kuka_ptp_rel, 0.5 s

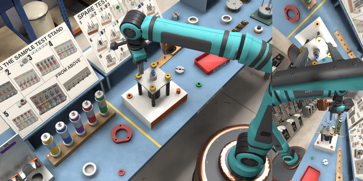R joints -10 -4 92 0 92 141, 604 96 273, 0 0 -100, 75 -66 0, 60. Camera 134 782 1216, 35 -49 -80, -86 -50 -7

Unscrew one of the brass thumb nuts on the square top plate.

PTP_REL {A1 0.47, A2 0.39, A3 2.41, A4 0.39, A5 -2.43, A6 -0.47}
GRIP(37.6)
